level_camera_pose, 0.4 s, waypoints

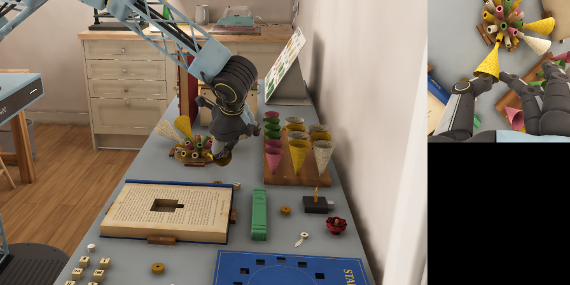R 36 470 1095, -3 82 57, 61 -44 66, 0, tips 0 -12 175, 30 96 176, 0 8 177, -30 95 177. Base. Camera 1379, 0 38 92, 100 0 0
R509618524497582557561456566000t500500500i500500500m500500500r500500500 B500500500

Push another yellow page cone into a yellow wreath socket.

R508618526497582557561456566001t500507497m500490495
